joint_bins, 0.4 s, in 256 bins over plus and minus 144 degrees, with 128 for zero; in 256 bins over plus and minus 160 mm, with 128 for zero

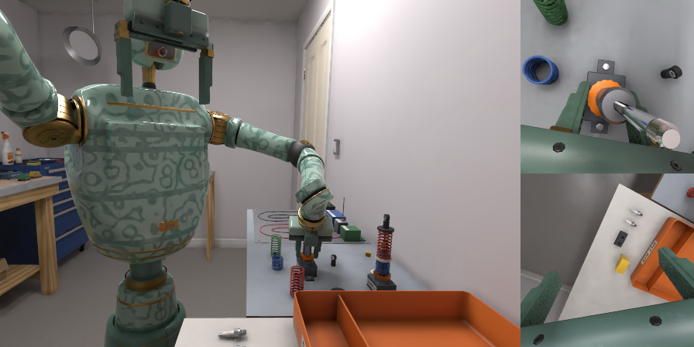R joints 134 32 -102 87 -102 127 -164, 450 -170 1304, 0 0 -100, 11 99 0, 110. L joints 78 35 -95 87 124 -129 51, 433 262 919, -29 37 -88, 77 64 1, 39. Torso joints 386. Base. Camera 856 -404 1242, -67 73 -13, 73 68 3

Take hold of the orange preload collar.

128 128 128 128 128 128 128 255 120 133 134 145 107 126 96 80 128 128 128 128
